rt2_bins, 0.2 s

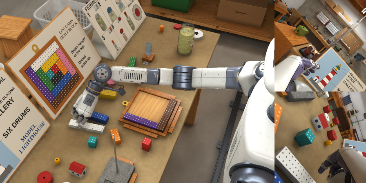R 704 -39 45, 41 13 -90, -18 98 6, 23, tips 15 21 124, 15 73 125, 6 43 74, -10 40 66, -22 39 59. L 454 421 257, 65 -76 -6, -76 -65 -3, 96, tips 15 12 123, 21 -106 124, 4 -106 125, -13 -107 122, -28 -104 102. Base. Camera 197 569 1043, 27 -62 -74, -92 -39 0

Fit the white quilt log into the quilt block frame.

0 128 127 121 128 128 128 194 128 128 128 128 128 128 128 128 128 128 128 128 128 128 128 128 128 128 128 128 128 0 128 128 128 128 128 128 128 128 128 128 128 128 128 128 128 128 128 128
